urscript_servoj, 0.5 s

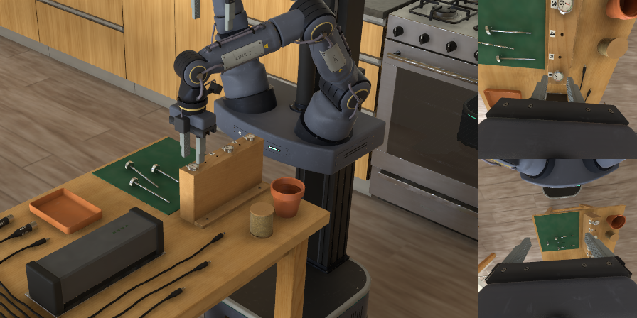R joints -58 7 -12 84 -13 103 45, 301 -69 1221, 0 0 -100, 0 100 0, 110. L joints -12 42 4 69 -23 76 23, 564 127 998, 0 0 -100, -2 100 0, 38. Torso joints 494. Camera 1717 1326 1928, -64 -59 -49, -68 73 2
servoj([-1.0172, 0.1286, -0.2126, 1.4624, -0.2201, 1.8044, 0.7786]) # right
rq_move(0) # right
servoj([-0.2140, 0.7354, 0.0708, 1.1959, -0.3947, 1.3276, 0.4069]) # left
rq_move(168) # left
set_torso([0.494])

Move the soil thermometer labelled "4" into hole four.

servoj([-1.0164, 0.1289, -0.2131, 1.4629, -0.2197, 1.8034, 0.7776]) # right
servoj([-0.1909, 0.7521, 0.0939, 1.2225, -0.4175, 1.2884, 0.4239]) # left
rq_move(182) # left
